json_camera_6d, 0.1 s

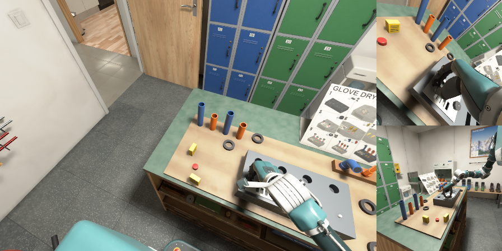R 243 203 635, 1 62 78, 14 -78 61, 17, tips 14 30 124, 24 63 126, 6 62 125, -10 42 57, -22 41 51. Base. Camera 731, 0 -62 -79
{"arm": {"position": [0.243, 0.203, 0.635], "rotation": [-0.990, -0.104, 0.093, 0.139, -0.777, 0.613], "gripper": 0.017, "thumb": [0.014, 0.030, 0.124], "index": [0.024, 0.063, 0.126], "middle": [0.006, 0.062, 0.125], "ring": [-0.010, 0.042, 0.057], "little": [-0.022, 0.041, 0.051]}, "base": [0.000, 0.000, 0.000]}

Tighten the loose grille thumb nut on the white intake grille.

{"arm": {"position": [0.241, 0.203, 0.635], "rotation": [-0.822, -0.441, 0.360, 0.569, -0.652, 0.501], "gripper": 0.002, "thumb": [0.019, 0.045, 0.120], "index": [0.022, 0.055, 0.123], "middle": [0.006, 0.055, 0.123], "ring": [-0.011, 0.043, 0.056], "little": [-0.021, 0.042, 0.051]}, "base": [0.000, 0.000, 0.000]}
